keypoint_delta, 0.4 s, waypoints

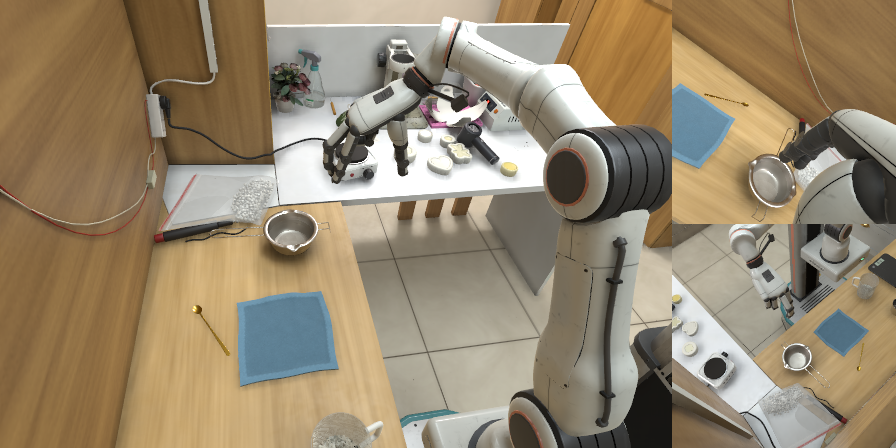R 99 540 734, 0 100 0, -99 0 -15, 130, tips 22 -10 177, 34 139 180, 9 143 178, -14 57 94, -30 55 85. Camera 809, 4 69 72, 100 -5 0

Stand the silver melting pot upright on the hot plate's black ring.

R468545498447510475509488533t500518500i500485498m500480500r500500500l500500500
